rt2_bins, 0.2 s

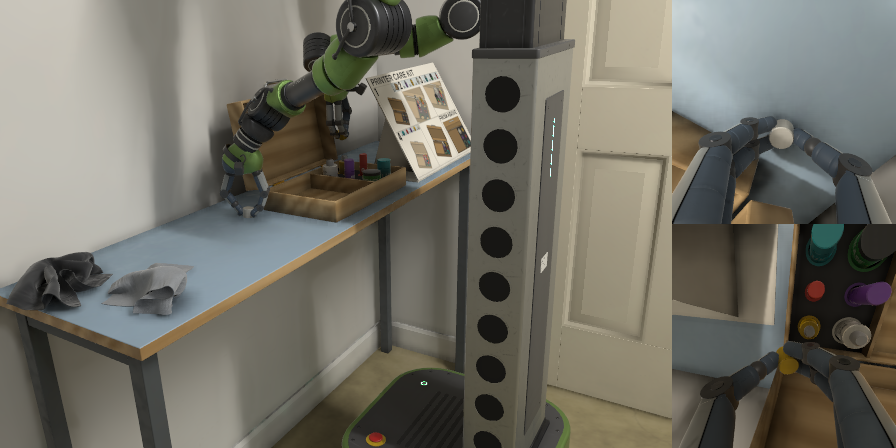R 407 -173 132, -2 -18 -98, -17 97 -18, 7, tips 0 -12 144, 12 8 145, -12 16 146. L 438 194 19, 0 0 -100, 87 49 0, 14, tips 0 16 144, 12 -16 146, -12 -15 146. Base. Camera -477 1200 443, 53 -78 -33, -84 -54 -4

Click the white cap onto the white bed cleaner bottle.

0 124 133 122 153 122 125 255 128 128 128 128 128 128 128 128 128 128 128 128 128 128 128 254 128 128 128 128 128 128 128 128 128 128 128 128
